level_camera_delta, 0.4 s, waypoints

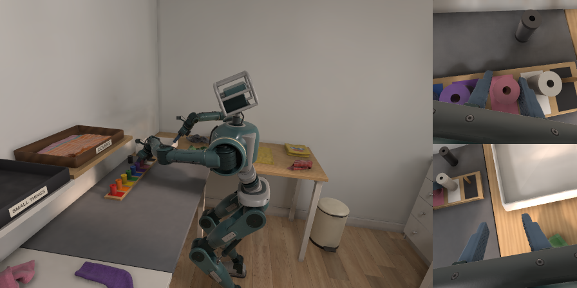R -245 589 1612, -58 81 7, 13 0 99, 52. L -450 693 1429, -51 82 26, 46 0 89, 39. Base. Camera 732, 2 35 94, 100 -6 0

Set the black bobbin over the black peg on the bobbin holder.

R490502498 L512473494500500499503 B500500500
